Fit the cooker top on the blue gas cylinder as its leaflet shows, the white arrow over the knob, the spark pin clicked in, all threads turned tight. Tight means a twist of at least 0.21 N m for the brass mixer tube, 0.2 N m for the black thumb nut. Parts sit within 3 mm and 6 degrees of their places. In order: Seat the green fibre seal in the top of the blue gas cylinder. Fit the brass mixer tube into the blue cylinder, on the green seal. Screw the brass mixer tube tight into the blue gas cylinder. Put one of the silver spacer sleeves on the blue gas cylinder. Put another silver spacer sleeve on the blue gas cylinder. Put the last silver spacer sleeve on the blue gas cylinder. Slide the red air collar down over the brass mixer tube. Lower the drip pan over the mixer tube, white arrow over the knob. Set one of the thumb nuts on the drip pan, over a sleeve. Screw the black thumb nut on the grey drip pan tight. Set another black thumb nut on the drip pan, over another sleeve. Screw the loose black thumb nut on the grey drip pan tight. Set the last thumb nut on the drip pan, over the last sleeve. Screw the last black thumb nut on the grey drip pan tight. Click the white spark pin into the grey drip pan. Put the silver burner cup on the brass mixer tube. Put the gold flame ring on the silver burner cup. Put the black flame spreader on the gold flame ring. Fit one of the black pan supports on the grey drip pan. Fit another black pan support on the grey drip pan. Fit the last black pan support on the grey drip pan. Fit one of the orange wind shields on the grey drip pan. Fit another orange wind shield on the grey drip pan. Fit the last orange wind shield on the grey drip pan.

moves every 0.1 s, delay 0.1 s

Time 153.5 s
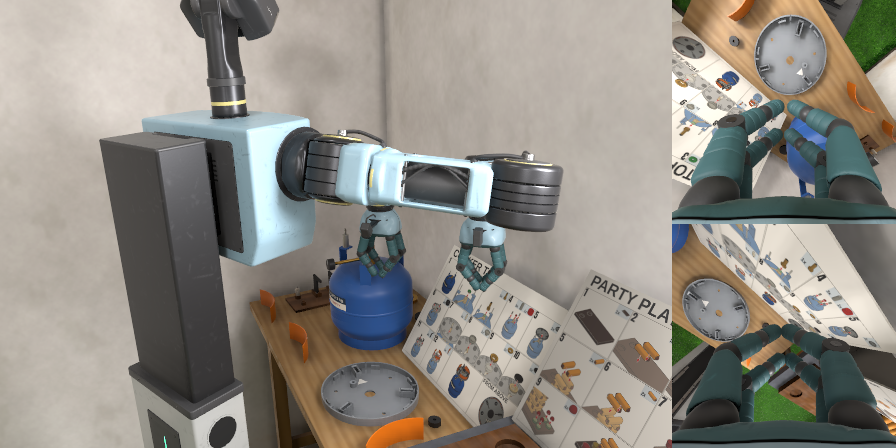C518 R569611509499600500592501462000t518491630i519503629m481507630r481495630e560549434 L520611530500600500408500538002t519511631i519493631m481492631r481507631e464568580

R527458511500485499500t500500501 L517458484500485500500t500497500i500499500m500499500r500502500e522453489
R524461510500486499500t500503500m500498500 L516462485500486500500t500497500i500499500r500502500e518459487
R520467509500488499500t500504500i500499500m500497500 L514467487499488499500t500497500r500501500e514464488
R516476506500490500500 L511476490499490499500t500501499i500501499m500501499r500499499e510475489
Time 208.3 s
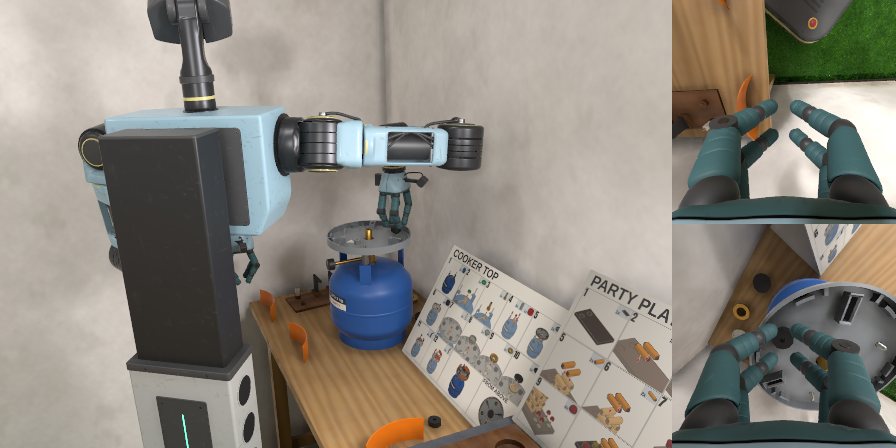C518 R532611601500600500466500406013t519486631i519515631m481515631r481485631e558551529 L424651615500600499406499465012t518514631i519486631m481486631r481514631e375612559

R499499500500425500500
R499499500500424500500
R498499500500425500500
R498499499501424500500
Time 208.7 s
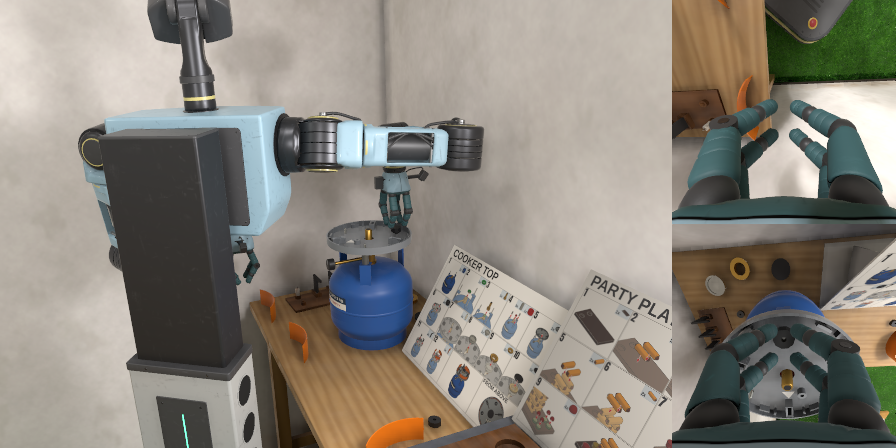C518 R532611601500600500540500408013t519486631i519515631m481515631r481485631e558551529 L424651615500600499406499465012t518514631i519486631m481486631r481514631e375612559

R499499499501424500500e500497501
R499499499501424500500
R499499499500425499500
R499499499500425499500
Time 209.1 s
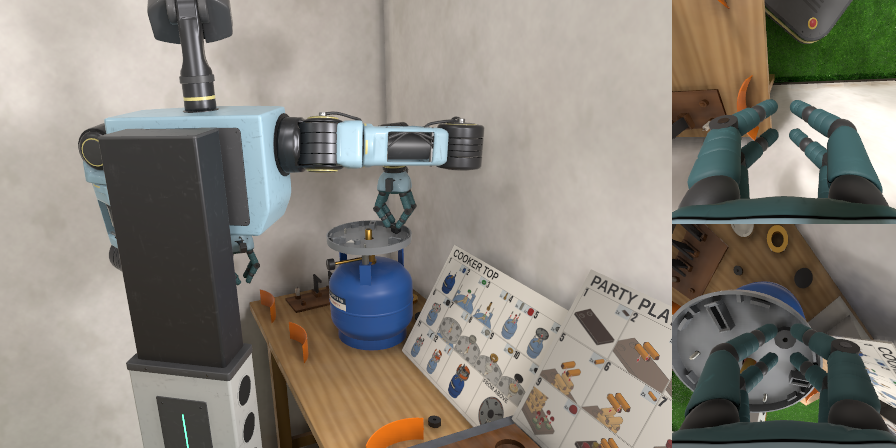C518 R532611601499600500598501481013t519486631i519515631m481515631r481485631e558550529 L424651615500600499406499465012t518514631i519486631m481486631r481514631e375612559

R499500499500425499500
R499500499500424500500
R499501499500424500500
R499503499500424500500e500497502
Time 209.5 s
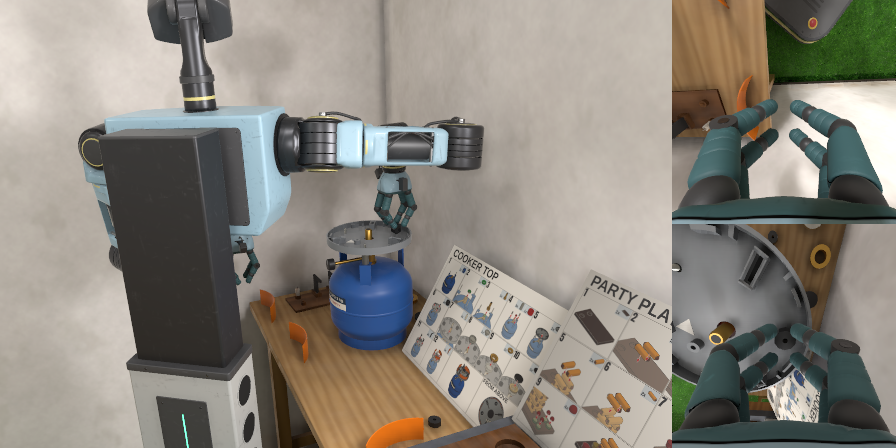C518 R532612601500600500585500553013t519486631i519515631m481515631r481485631e558550529 L424651615500600499406499465012t518514631i519486631m481486631r481514631e375612559

R499506499500425500500
R499507500500425500500
R499507500500429500500
R498505499500448499500
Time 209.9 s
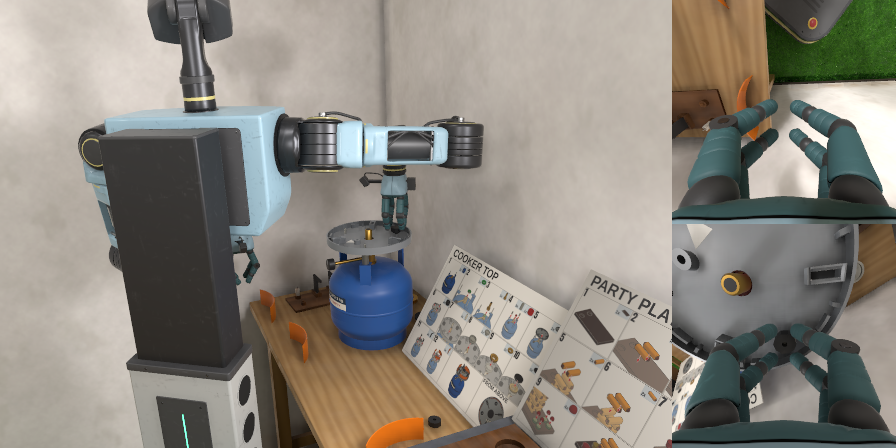C518 R532614601499600500506500600013t519486631i519515631m481514631r481485631e558550529 L424651615500600499406499465012t518514631i519486631m481486631r481514631e375612559

R498502499500471499500m500501500
hold
hold
hold
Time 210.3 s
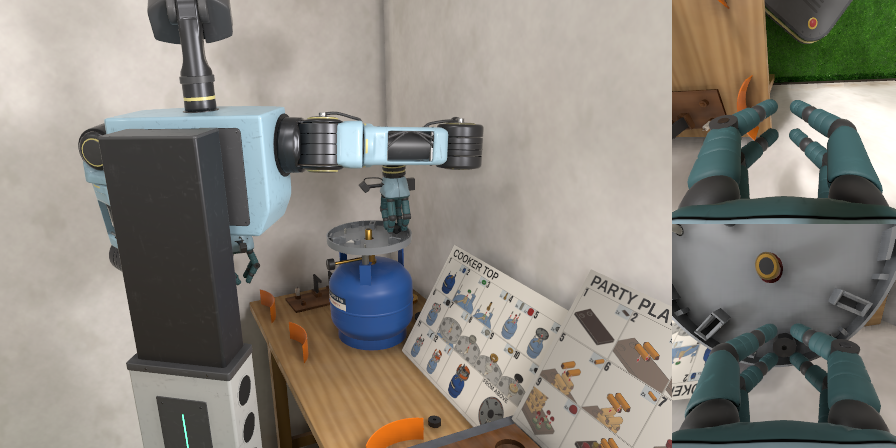C518 R532615601500600500480500598013t519486631i519515631m481515631r481485631e558550530 L424651615500600499406499465012t518514631i519486631m481486631r481514631e375612559

hold
Rt500504500i500495500m500495500r500505500
R500500500
Rt500504500i500495500m500495500r500505500
Rt500504500i500495500m500495500r500505500
Rt500504500i500495500m500495500r500505500
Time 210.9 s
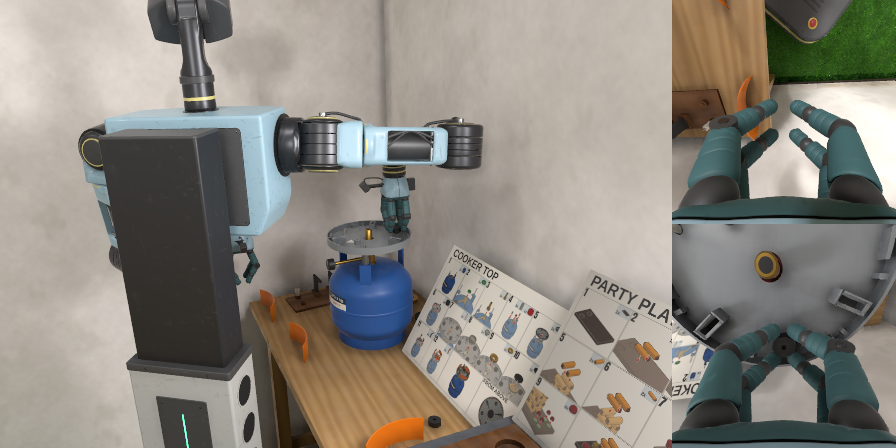C518 R532615601500600500481500598004t519490631i519510631m481511631r481490631e558550530 L424651615500600499406499465012t518514631i519486631m481486631r481514631e375612559

R499499499500504500500t500504500i500495500m500497500r500505500
R499499499500524500500t500505500i500498500m500500499r500500499
R499500499500547500500t500510494i500483490m500482490r500518490
R499500499500565500500t500521486i500467476m500466476r500533476
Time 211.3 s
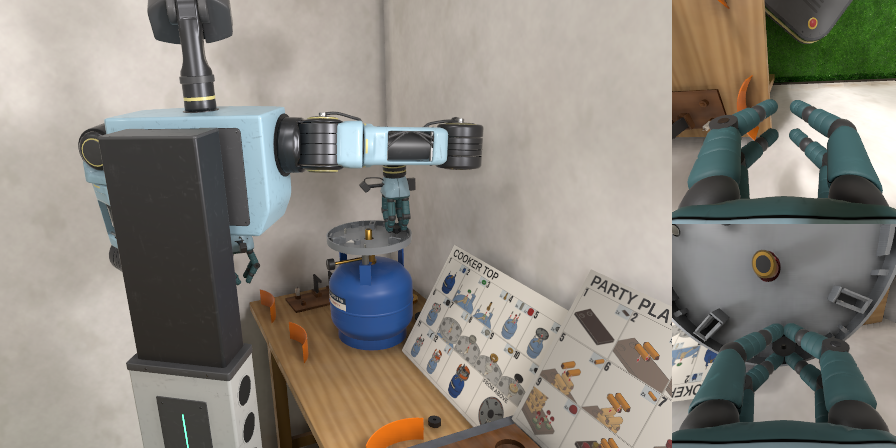C518 R532615601500600500493500600000t519494631i519507632m481509631r481492631e558551530 L424651615500600499406499465012t518514631i519486631m481486631r481514631e375612559

R499500499500572500500t500529478i500457461m500457463r500542463
R499499499500575500500t499526481i500462465m500461466r500538466
R499499499501576500500
R499499499501576500500r500537467e500499500
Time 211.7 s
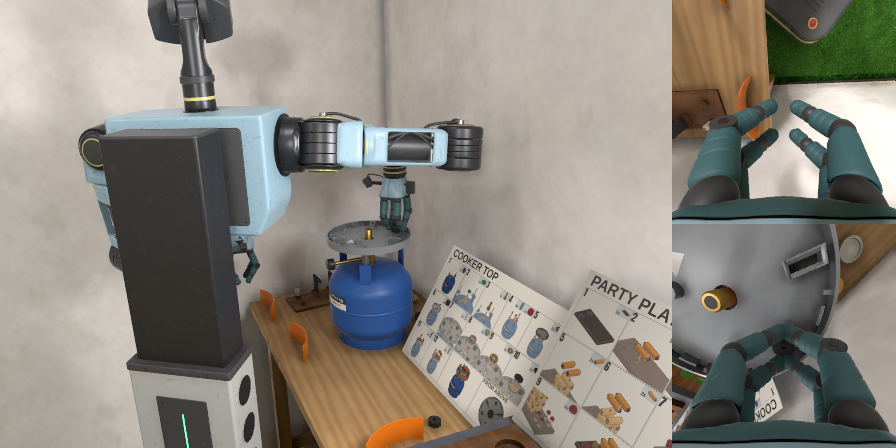C518 R532615601500600499568501574000t519497628i519503630m481504629r481498629e558551530 L424651615500600499406499465012t518514631i519486631m481486631r481514631e375612559

R499499499501576500500
R499499499500575500500
R499499499500575500500t500525482i500461464
R499499499500576500500t500525483m500460464
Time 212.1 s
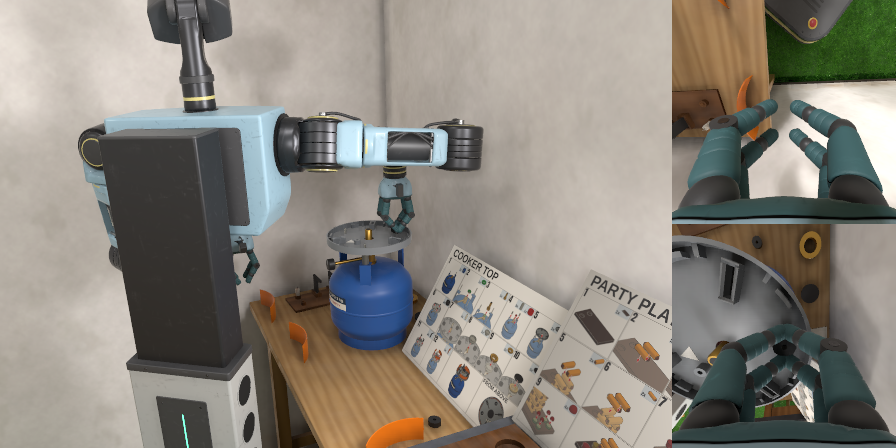C518 R532615601500600500600500497000t519497628i519504630m481504630r481498628e558551529 L424651615500600499406499465012t518514631i519486631m481486631r481514631e375612559

R499499499500576500500
R500499499500576500500e500499501
R500500499500576500500t499523484
R499500499500576500500i500459462r500535469
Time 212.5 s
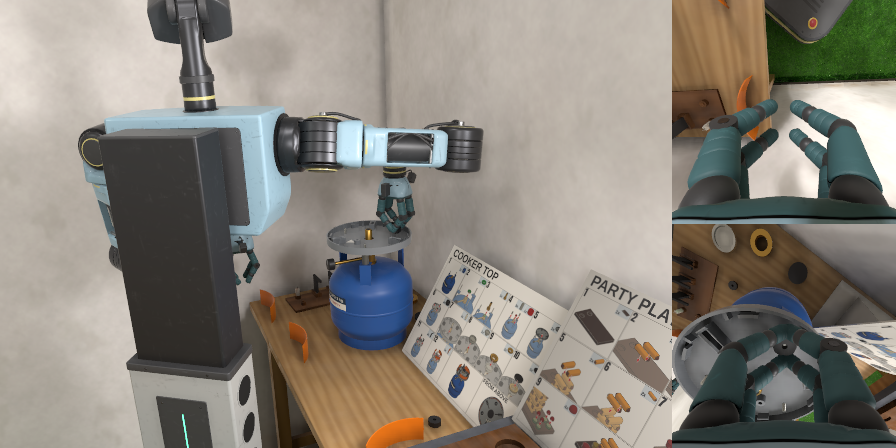C518 R532615601499600500571500429000t520499627i519505631m481505631r481500628e558552529 L424651615500600499406499465012t518514631i519486631m481486631r481514631e375612559

R499500499500576500500m500459462
R499500499500575500500m500458462
R499500499500575500500
R499500499500575499500
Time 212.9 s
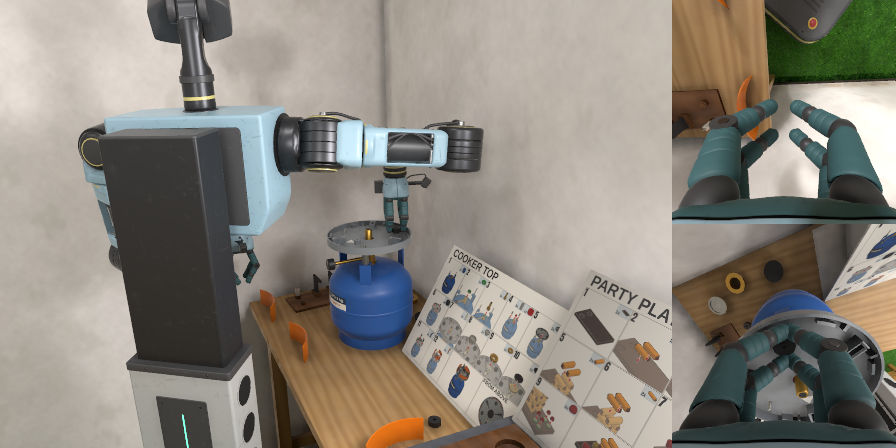C518 R532615601499600500493500400000t520499627i519506632m481507632r481500627e558552529 L424651615500600499406499465012t518514631i519486631m481486631r481514631e375611559

R499500499500576500500m500457461e500500501
R499500499500576500500i500457460
R499500499500576500500
R499500499500576500500m500456460
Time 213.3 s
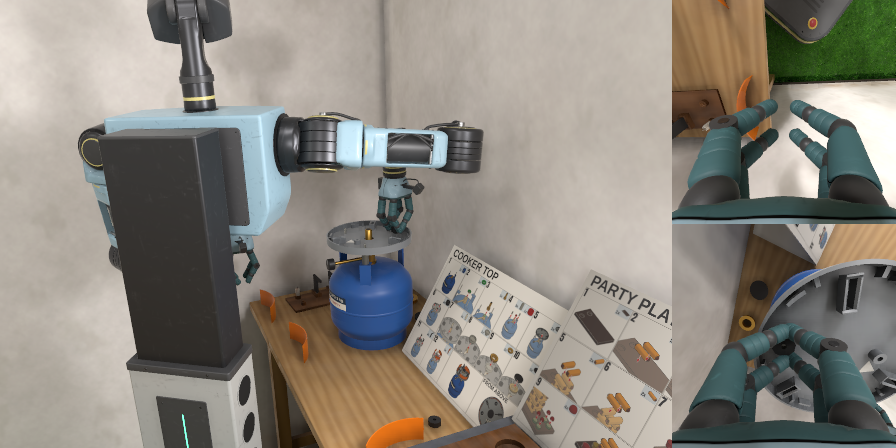C518 R532615601500600500414500449000t519499627i519506632m481508632r481500627e558552529 L424651615500600499406499465012t518514631i519486631m481486631r481514631e375612559

R499500499500576500500
R499500499500576500500r500534470
R499500499500571500500e500498502
R499500499500551500500
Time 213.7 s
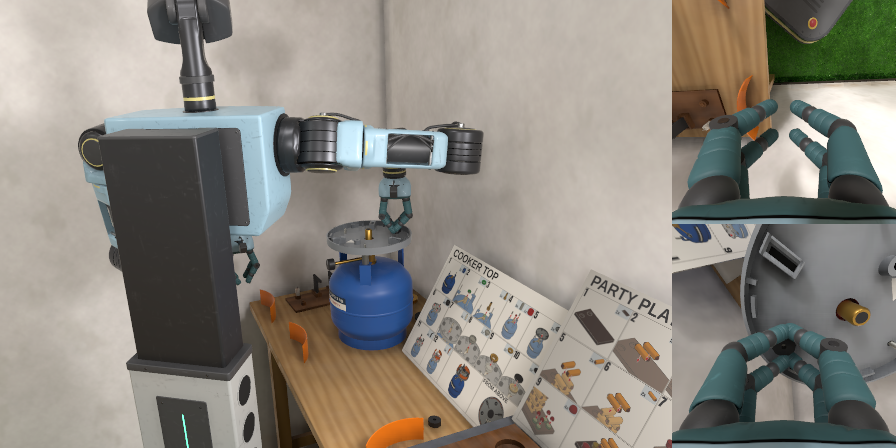C518 R532615601500600500405500532000t519499627i519506632m481508632r481500627e558553529 L424651615500600499406499465012t518514631i519486631m481486631r481514631e375612559

R499500499500528500500
R499500499500511500500
hold
hold
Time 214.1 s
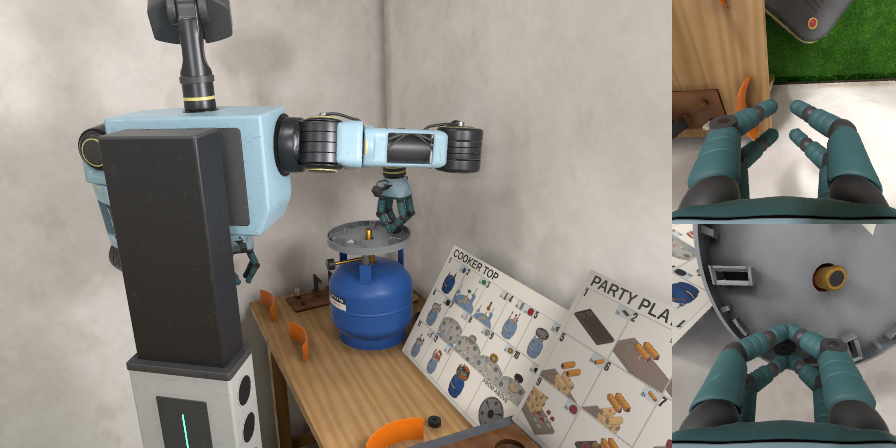C518 R532615601500600499422501563000t519499627i519506632m481508632r481500627e558552530 L424651615500600499406499465012t518514631i519486631m481486631r481514631e375612559

hold
R499499499t499520487i500460465m500459465r500531474
R499497499t499507496i500476483m500475483r500515490
R498495499t499492502i500499496m500498496r500494501
R497492498500496500500t499486504i500508499m500508499r500484504
R498490498500476500500
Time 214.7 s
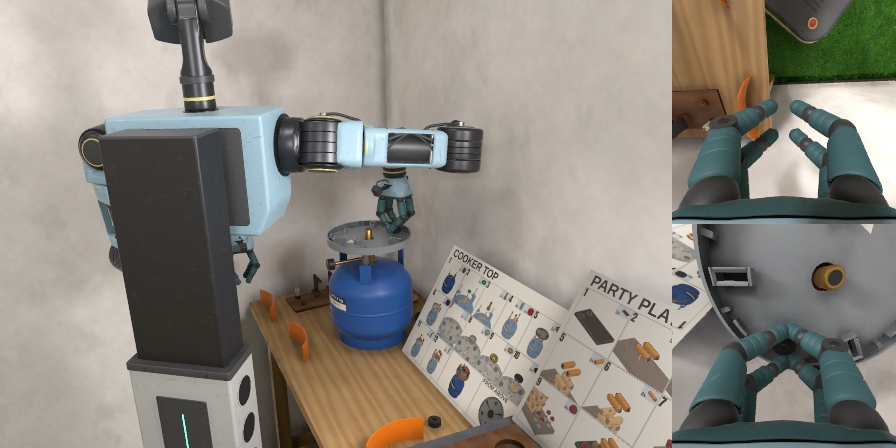C518 R532614601500600499422500563000t519496627i519508631m481508631r481499627e558552530 L424651615500600499406499465012t518514631i519486631m481486631r481514631e375612559

R499490499500453500500
R499493500500435500500
R499496500500427500500r500498501
R499499500500425500500
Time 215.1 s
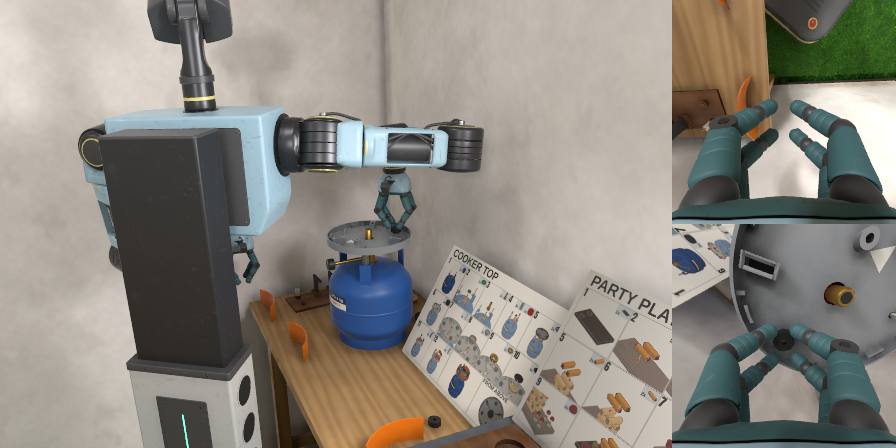C518 R532612601500600500401500517013t518485631i519515631m481514631r481486631e558551529 L424651614500600499406499465012t518514631i519486631m481486631r481514631e375612559

R499499499500425500500
R499499499500425500500
R498499499500424500500
R498499499500424499500
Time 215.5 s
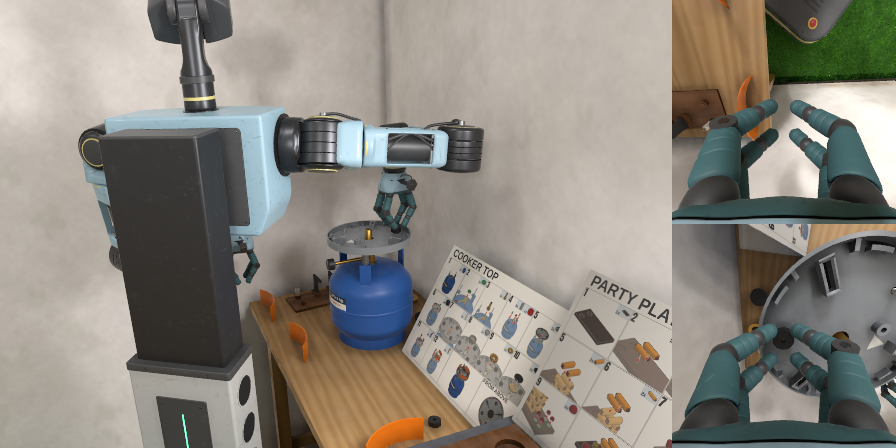C518 R532612601500600500416500445013t518485631i519515631m481515631r481485631e558552529 L424651615500600499406499465012t518514631i519486631m481486631r481514631e375612559

R499500499500424499500e500496502
R499499499500425500500
R499499499500425500500
R499499499500425500500
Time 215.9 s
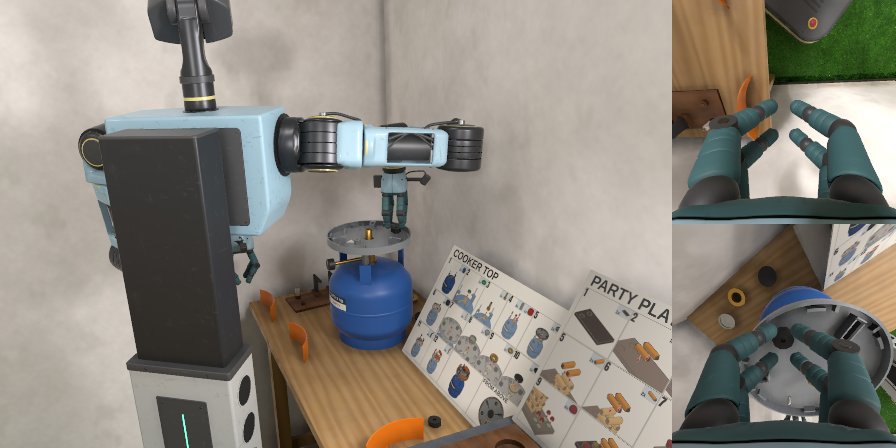C518 R532612601500600500498500400013t518485631i519515631m481515631r481485631e558551529 L424651615500600499406499465012t518514631i519486631m481486631r481514631e375612559

R499499499501424500500
R499499499500424500500
R499499500500424500500
R499499500500425500500
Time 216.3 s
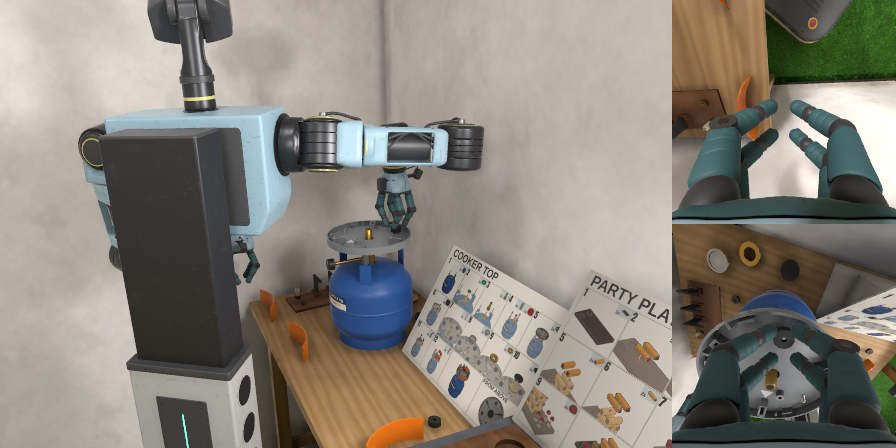C518 R532612601500600500567500426013t518485631i519515631m481515631r481485631e558551529 L424651615500600499406499465012t518514631i519486631m481486631r481514631e375612559

R499499500500425500500
R498499499500425500500
R498500499500424500500e500497502
R498500499500424500500
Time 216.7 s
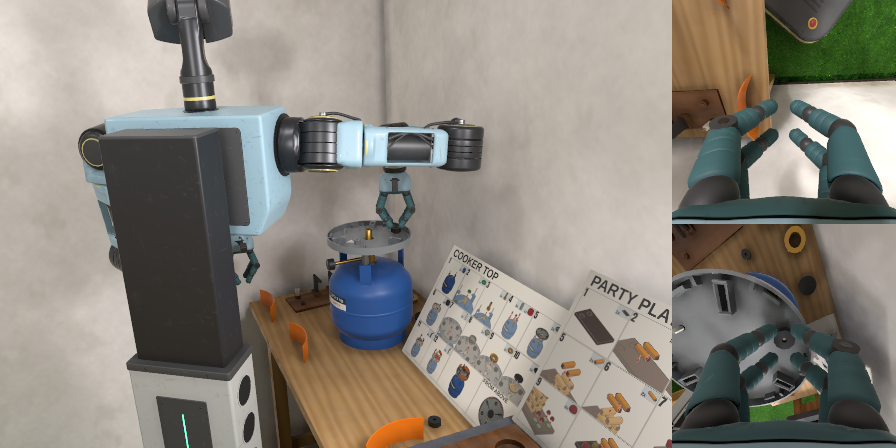C518 R532611601500600500600500502013t518485631i519515631m481515631r481485631e558551529 L424651615500600499406499465012t518514631i519486631m481486631r481514631e375612559

R499501499500424500500
R499503499500425500500
R499506499500425500500
R499507499500425500500
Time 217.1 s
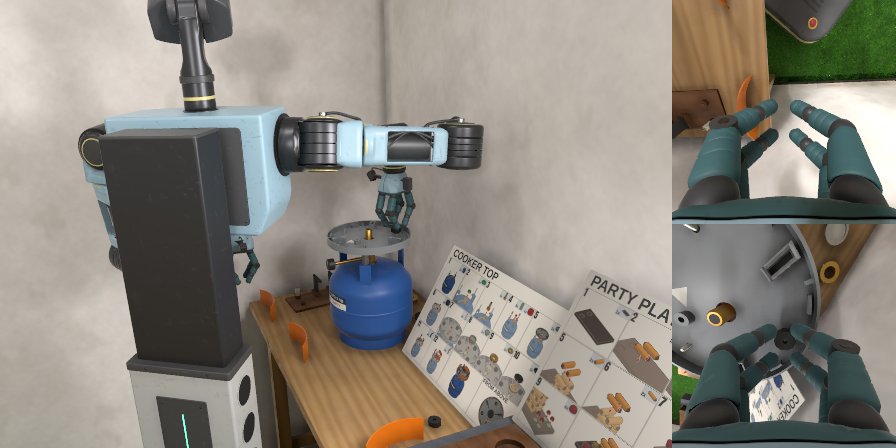C518 R532612601500600500555501583013t518485631i519515631m481515631r481485631e558550529 L424651615500600499406499465012t518514631i519486631m481486631r481514631e375612559

R499507499500428500500
R499504500500448500500
R499502500500471500500
hold
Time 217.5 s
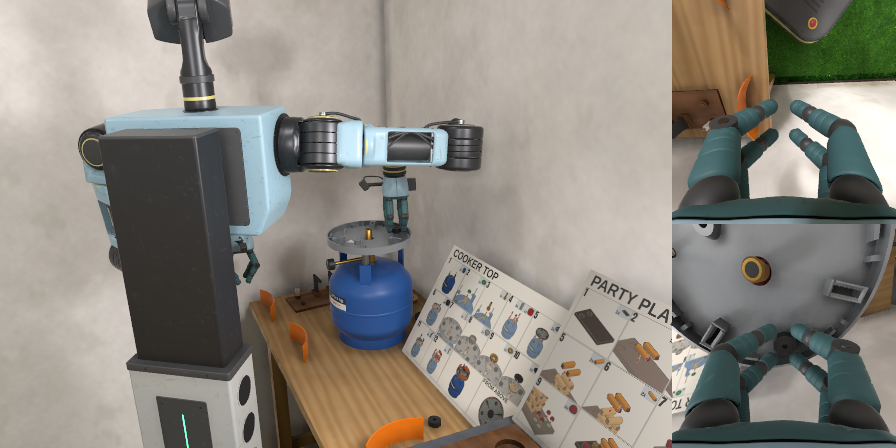C518 R532615601500600499485500599013t518485631i519515631m481514631r481485631e558551530 L424651615500600499406499465012t518514631i519486631m481486631r481514631e375612559

hold
hold
hold
Rt500505500i500495500m500496500r500505500
R499500499
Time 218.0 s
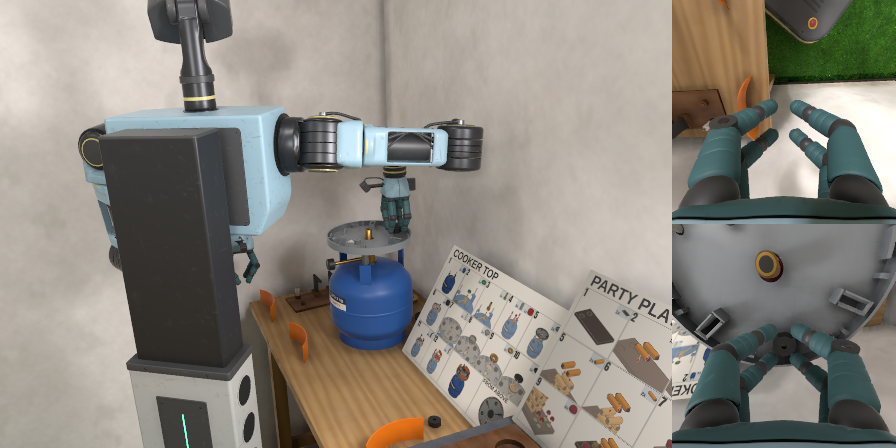C518 R532615601500600499481501598012t518486631i519514631m481514631r481486631e558551530 L424651615500600499406499465012t518514631i519486631m481486631r481514631e375612559

Rt500505500i500495500m500496500r500505500
Rt500505500i500495500m500496500r500505500
Rt500505500i500495500m500496500r500505500
Rt500505500i500495500m500496500r500506500
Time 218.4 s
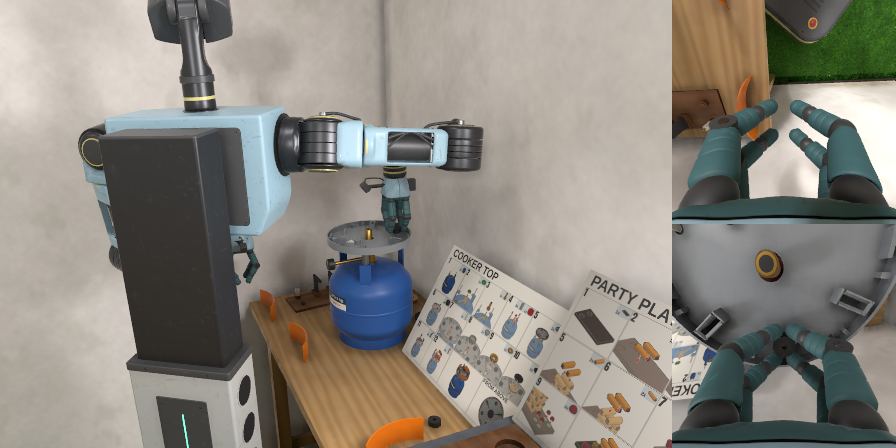C518 R532615601500600499481500598000t518493631i519508631m481509631r481491631e558551530 L424651615500600499406499465012t518514631i519486631m481486631r481514631e375612559

Rt500501500i500496500m500496500
Rt500506497i500490495m500491496r500510495
R499500500t500518489i500473482m500474483r500526482
Rt500528481i500461467m500462469r500538467
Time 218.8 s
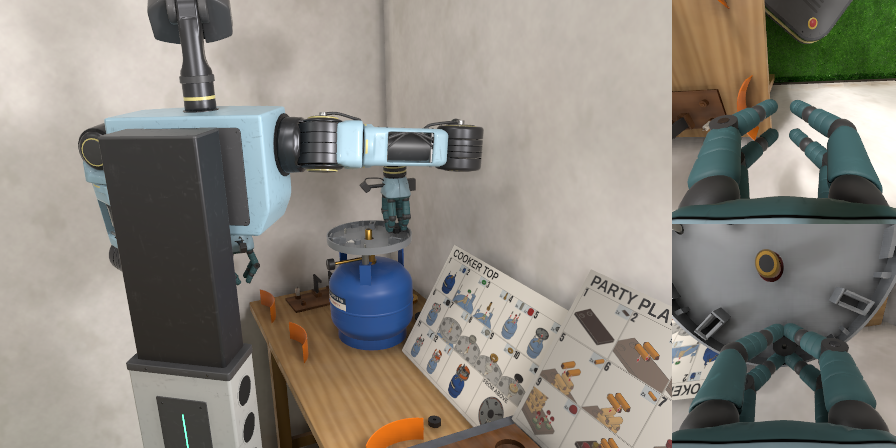C518 R532615601500600499481501598000t518494631i519506631m481507631r481495631e558551530 L424651615500600499406499465012t518514631i519486631m481486631r481514631e375612559

R499500499500513500500t500529479i500460464m500460465r500539464
R499499499500536500500r500536467
R498499499500557500500t500523485i500467474m500467475r500531475e500498501
R499499500500570499500t500520488i500471479m500471480r500527481
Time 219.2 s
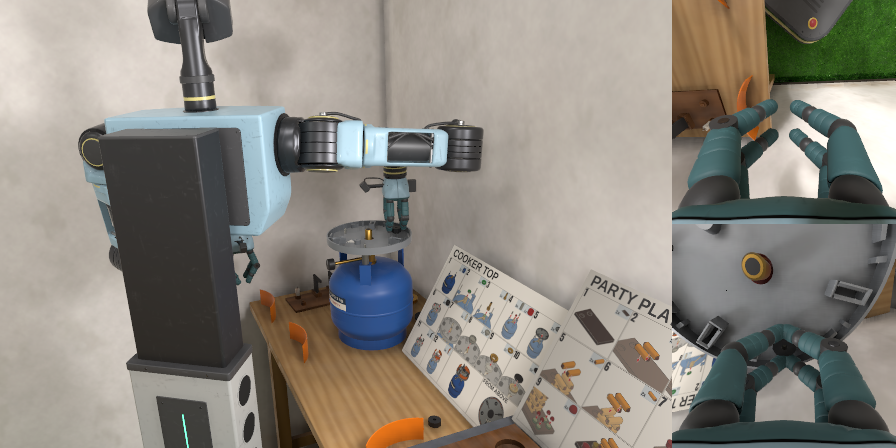C518 R532615601499600499511501599000t519497629i519503629m481505630r481499629e558551530 L424651615500600499406499465012t518514631i519486631m481486631r481514631e375612559

R499499500500574499500t499522485i500468474m500468475r500530476
R499499499500575500500t499525483i500465470m500464470r500533472
R499499499501576500500t499527480i500462465m500461466r500536467
R499499499501576500500
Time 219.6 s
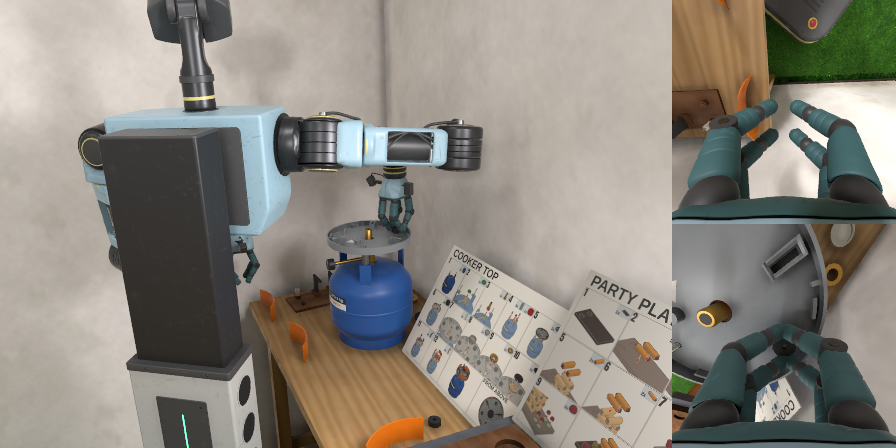C518 R532615601499600499582501558000t519496630i519504630m481506630r481499628e558551529 L424651615500600499406499465012t518514631i519486631m481486631r481514631e375611559

R499499499500576500500
R499499499500575500500m500461465
R499499499500575500500e500499501
R499499499500576500500
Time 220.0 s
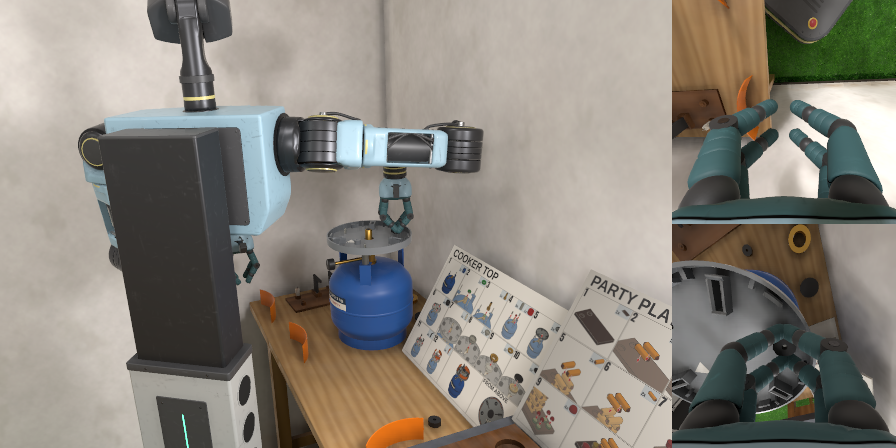C518 R532615601499600500597501476000t519496629i519503630m481506630r481500628e558552529 L424651615500600499406499465012t518514631i519486631m481486631r481514631e375611559

R499499499500576500500r500535468
R499499499500576500500
R499499499500576500500
R499499499500576500500r500533470
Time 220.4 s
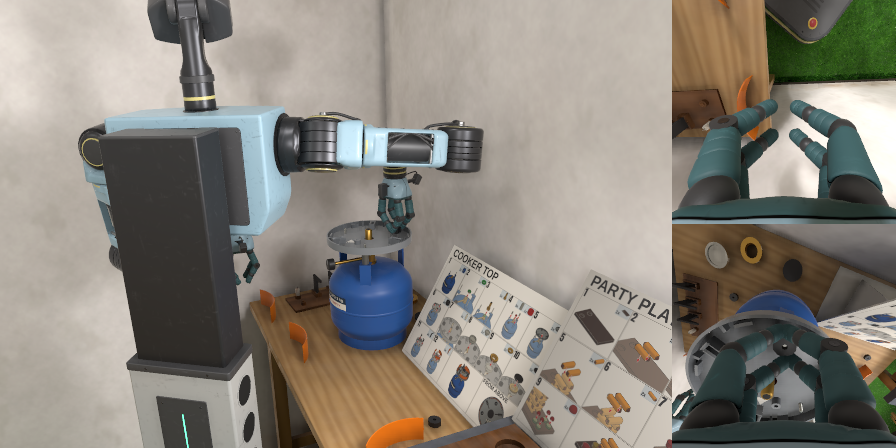C518 R532615601499600500554501416000t519495629i519503630m481507631r481501627e558552529 L424651615500600499406499465012t518514631i519486631m481486631r481514631e375612559

R499499498500576500500i500463466
R499499498500575500500m500459463e500499501
R499499498500575500500
R498499498500575500500
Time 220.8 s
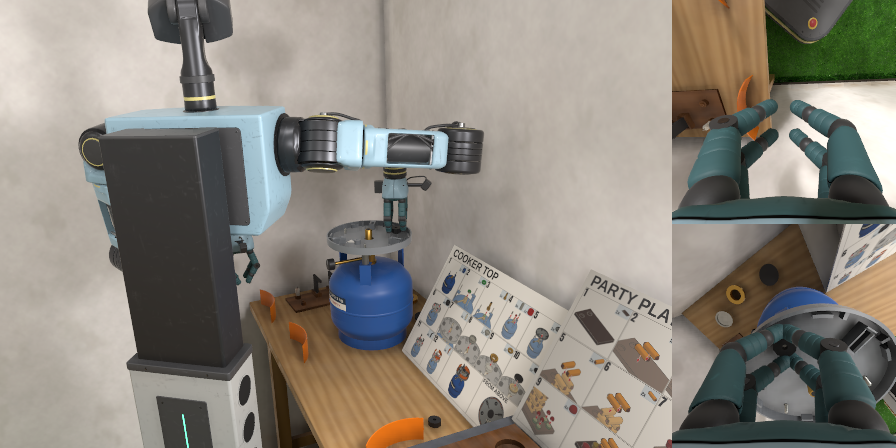C518 R532615601500600501462500408000t519495629i519503630m481508632r481502627e558552529 L424651615500600499406499465012t518514631i519486631m481486631r481514631e375612558

R498499498500576500500
R498499499500576500500
R498499499500576500500t500529480i500462465r500531471
R498499499500576500500
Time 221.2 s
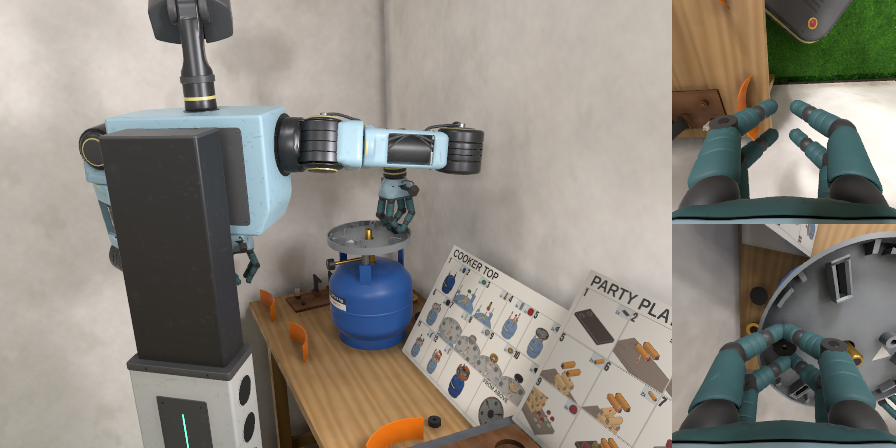C518 R532615601500600500409501459000t519495630i519503630m481508631r481503626e558553529 L425651615500600499406499465012t518514631i519486631m481486631r481514631e375612558

R498499499500576500500e500499502
R498499499500575501500
R498499499500562501500
R498499499500540500500
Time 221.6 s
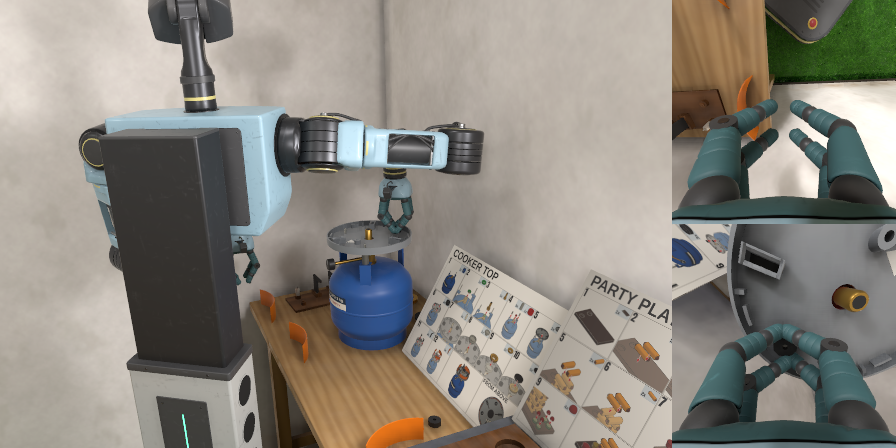C518 R533615601500600500413500549000t519495630i519503630m481510632r481503626e558553529 L424651614500600499406499465012t518514631i519486631m481486631r481514631e375612559

hold
R498499500500506500500t500527482i500464469m500458466r500528476
Rt500523487i500469477m500464474r500523483
Rt500525484i500466472m500461469r500526478
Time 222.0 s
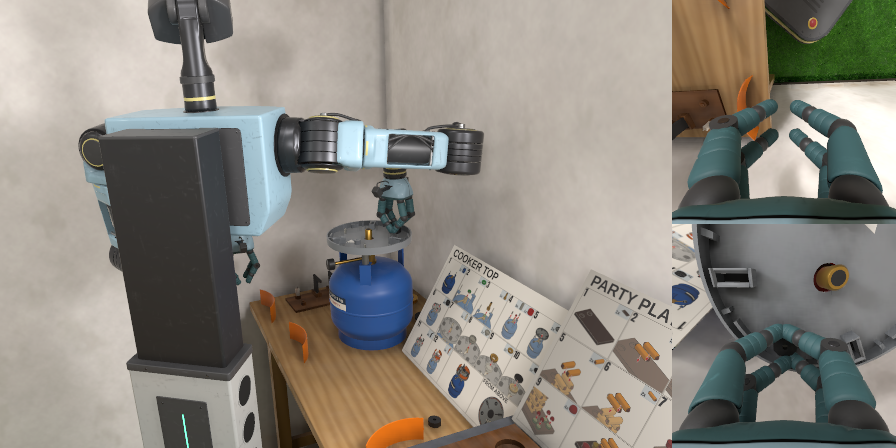C518 R532615601500600500422500563000t519494630i519503630m481508631r481503626e558553529 L424651615500600499406499465012t518514631i519486631m481486631r481514631e375612559

Rt499526483i500465470m500461468r500527477
R498498500t499519488i500473480m500469478r500519486
R498497500t499504497i500493495m500488493r500499499
R497494499t500492501i500509501m500504499r500484505
R496492499500496500500t500492501i500511501m500507500r500483505
R497490498500476500500r500484505
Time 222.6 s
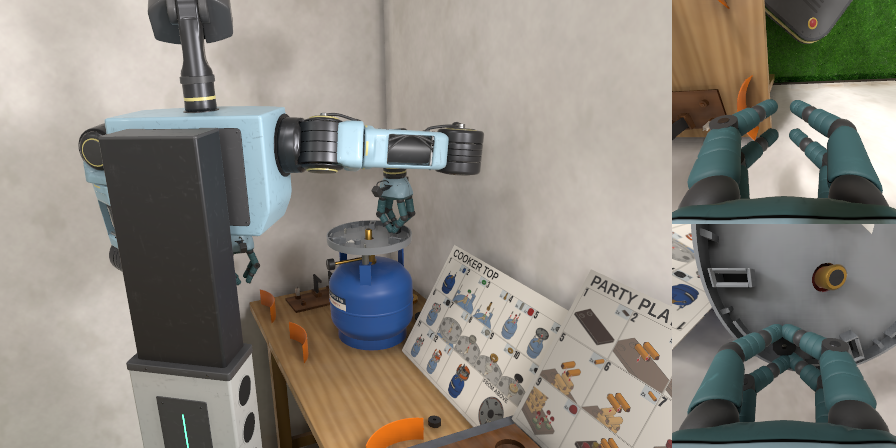C518 R532614601500600500422500563000t519490630i519507630m481509630r481497628e558553529 L424651615500600499406499465012t518514631i519486631m481486631r481514631e375612559

R499491499500453500500r500489503
R500493499500435499500r500495501
R500496500500427499500r500499500
R499498499500425499500
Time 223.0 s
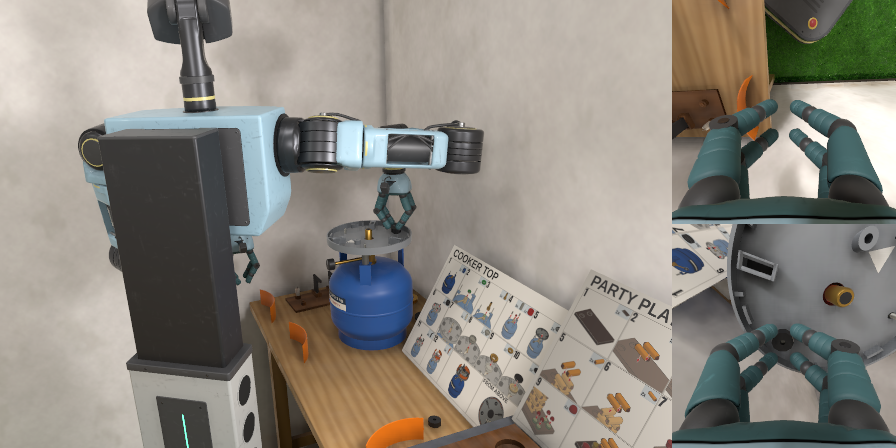C518 R532612601500600500401500517013t519486631i519514631m481515631r481484631e558552529 L424651614500600499406499465012t518514631i519486631m481486631r481514631e375612559

R498499499500424500500r500501500
R498499499500425500500e500496502
R499499499500425500500
R499499499500425500500
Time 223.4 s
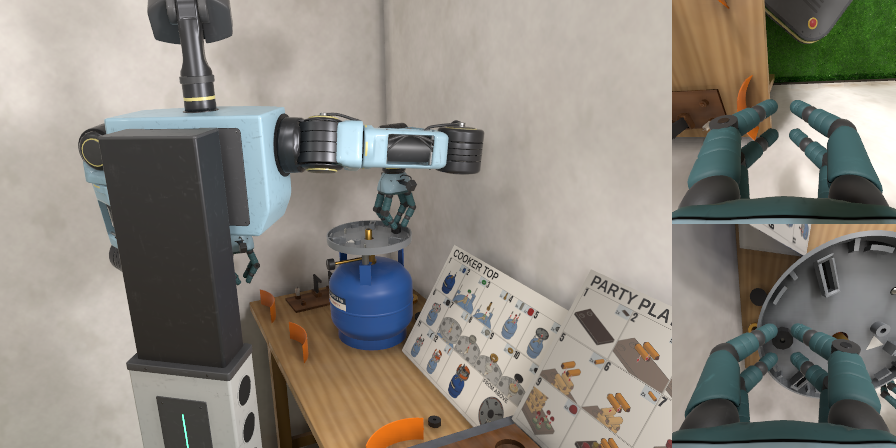C518 R532612601500600500423500436013t519486631i519515631m481515631r481485631e558551529 L424651615500600499406499465012t518514631i519486631m481486631r481514631e375612559

R499499499500424500500
R499500499500424500500
R499499500500424499500
R499499500500425499500
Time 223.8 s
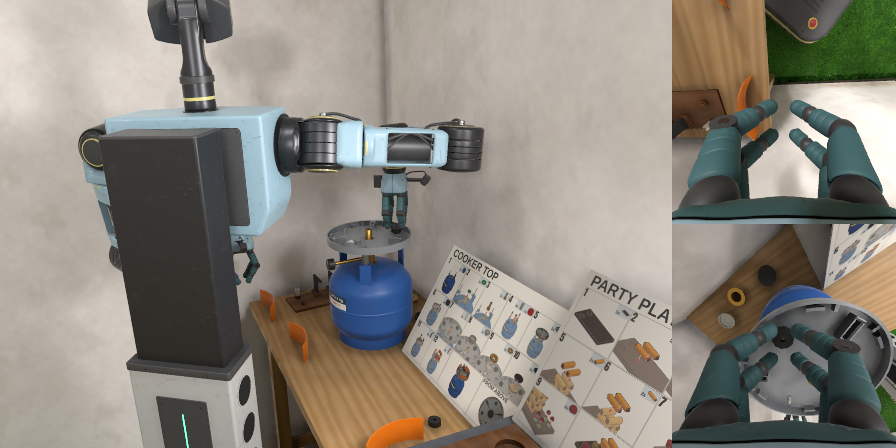C518 R532612601500600500498500400013t519486631i519515631m481515631r481485631e558551529 L424651615500600499406499465012t518514631i519486631m481486631r481514631e375612559

R499499499500425500500
R498499499500425500500
R499499499500424500500e500498501
R499499499500424500500
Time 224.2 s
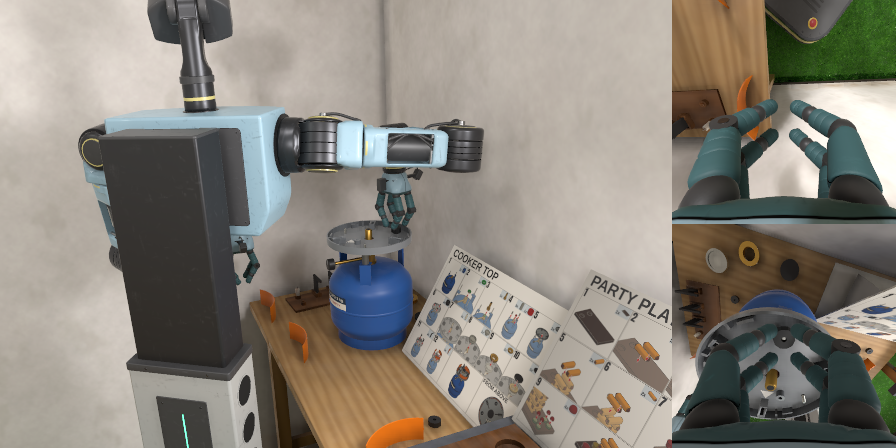C518 R532612601500600500574500433013t519486631i519515631m481515631r481485631e558551529 L424651615500600499406499465012t518514631i519486631m481486631r481514631e375612559

R499499499500424500500
R499500499500425500500
R498500499500425500500
R499500500500424500500
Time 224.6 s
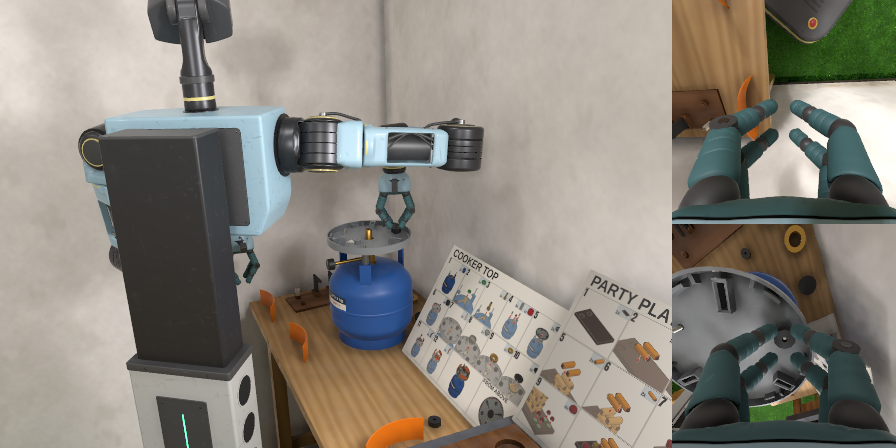C518 R532612601500600500599500512013t519486631i519515631m481515631r481485631e558551529 L424651615500600499406499465012t518514631i519486631m481486631r481514631e375612559

R499501500500424500500e500497502
R499503500500424500500
R498505499500425500500
R498507499500425500500
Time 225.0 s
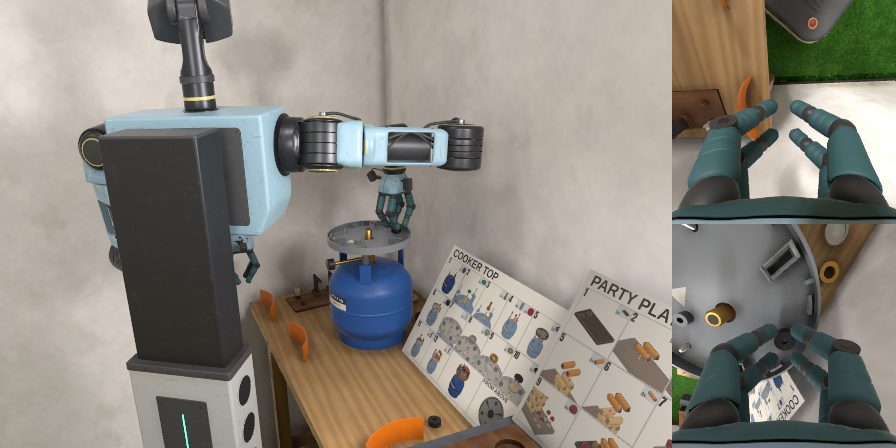C518 R532613601500600500555500583013t519486631i519515631m481515631r481485631e558551529 L424651615500600499406499465012t518514631i519486631m481486631r481514631e375611559

R499507499500428500500
R499505499500448500500
hold
hold
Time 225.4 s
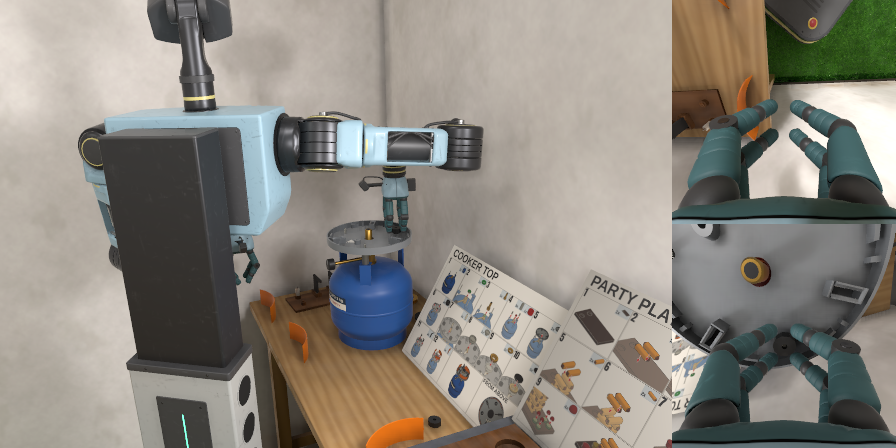C518 R532615601500600500489500599013t519486631i519515631m481515631r481485631e558551529 L424651615500600499406499465012t518514631i519486631m481486631r481514631e375611559

hold
R499499499500499500500
hold
hold
